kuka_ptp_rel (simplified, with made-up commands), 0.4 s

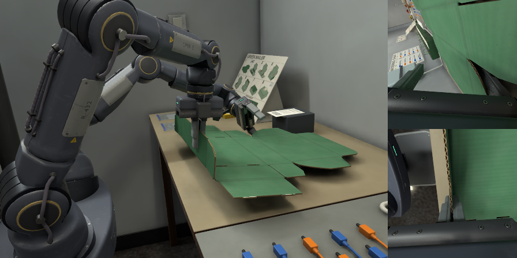R joints -14 30 21 90 -23 81 -48, 418 -55 911, -12 0 -99, 99 1 -12, 3. L joints 5 57 -6 56 57 70 139, 677 93 868, 22 -90 -38, 27 43 -86, 110. Torso joints 369. Base. Camera 233 -767 1173, 23 93 -29, 96 -27 -8

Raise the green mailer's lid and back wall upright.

R: PTP_REL {A1 -0.26, A2 -1.03, A3 -1.67, A4 11.92, A5 -5.56, A6 -15.02, A7 5.07}
R: GRIP(0.0)
L: PTP_REL {A1 0.30, A2 -3.27, A3 1.53, A4 6.49, A5 2.57, A6 -4.73, A7 -5.64}
